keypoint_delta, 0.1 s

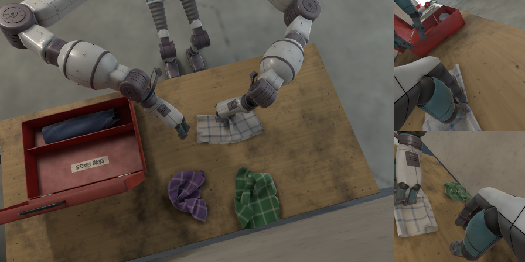R -114 1086 350, 13 98 -13, 73 -18 -66, 36, tips 21 30 153, 30 86 154, 6 86 155. L 83 1199 435, 0 100 -1, 98 0 21, 3, tips 20 -41 154, 30 -66 155, 6 -64 154. Base. Camera 2020, -3 96 29, 100 4 0

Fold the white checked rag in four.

R500500500504500496497502502t500500500i500500501m500500500 L501503500495501499503501501t504472490i499519492m501507496 B500500500
